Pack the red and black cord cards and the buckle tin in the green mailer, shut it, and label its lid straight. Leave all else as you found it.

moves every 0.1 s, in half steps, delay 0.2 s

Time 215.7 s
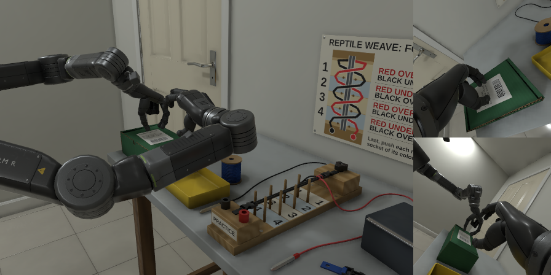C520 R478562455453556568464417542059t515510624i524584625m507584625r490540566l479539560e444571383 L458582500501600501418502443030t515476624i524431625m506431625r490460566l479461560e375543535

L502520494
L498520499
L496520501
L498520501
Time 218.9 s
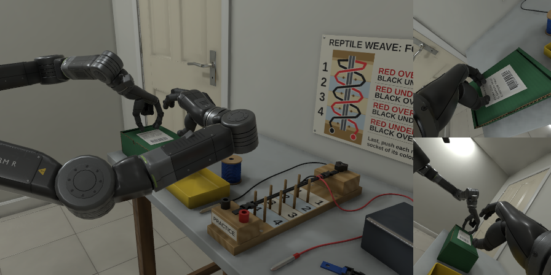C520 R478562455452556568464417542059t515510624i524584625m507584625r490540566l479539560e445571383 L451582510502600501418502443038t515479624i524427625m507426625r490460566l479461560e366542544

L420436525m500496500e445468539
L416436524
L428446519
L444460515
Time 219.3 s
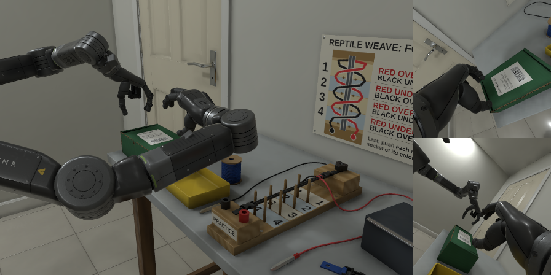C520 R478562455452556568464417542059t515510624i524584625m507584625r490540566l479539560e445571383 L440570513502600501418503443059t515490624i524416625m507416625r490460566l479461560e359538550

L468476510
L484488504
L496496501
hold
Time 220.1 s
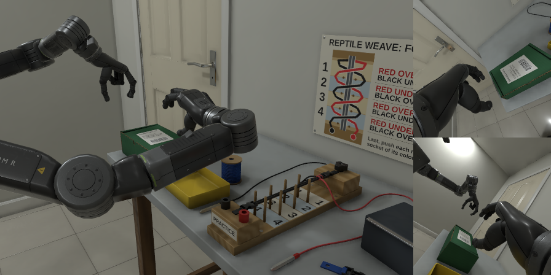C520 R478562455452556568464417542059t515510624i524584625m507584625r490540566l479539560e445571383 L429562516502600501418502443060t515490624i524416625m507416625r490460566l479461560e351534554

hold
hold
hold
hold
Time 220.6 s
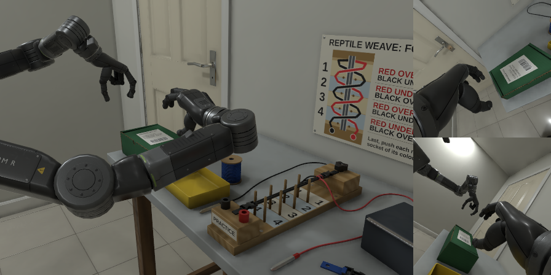C520 R478562455452556568464417542059t515510624i524584625m507584625r490540566l479539560e445571383 L429562516502600501418502443060t515490624i524416625m507416625r490460566l479461560e351534554

done
